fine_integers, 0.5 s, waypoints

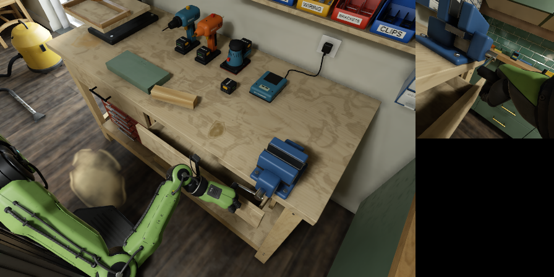R 473 -552 851, 28 -27 -92, 19 -92 33, 0, tips 14 47 122, 21 52 125, 5 51 123, -13 48 122. Camera 163 -702 1651, 47 38 -80, 63 -78 -1
47344,-55218,85079,27879,3333,3528,0,1419,4693,12155,2139,5151,12521,474,5102,12333,-1252,4779,12201

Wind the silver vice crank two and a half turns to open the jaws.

47004,-65086,80258,27544,3231,3518,0,1436,4116,12251,2176,5031,12526,317,5431,12475,-1249,4719,12191
